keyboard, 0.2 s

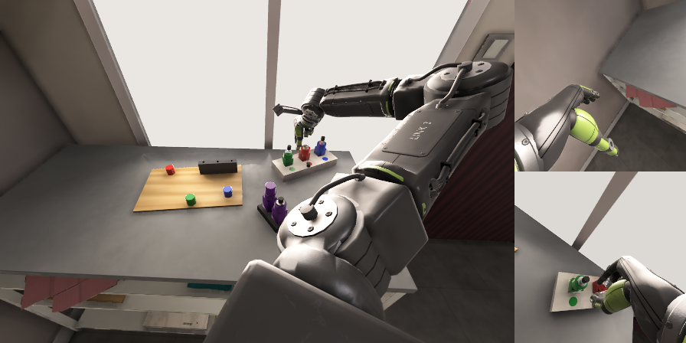R 148 428 643, 0 100 -1, 3 1 100, 13, tips 15 27 124, 15 65 125, 6 44 74, -10 40 66, -21 39 59. L -548 339 73, 0 100 0, 89 0 -46, 96, tips 15 12 123, 21 -106 124, 4 -106 125, -13 -107 122, -28 -104 102. Base. Head -63 41. Camera 571, 0 66 75, 100 0 0

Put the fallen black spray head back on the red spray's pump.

R> d3 f2 s1 e10 z2 thumb 0 -1 0 index 0 1 0 middle 0 0 1
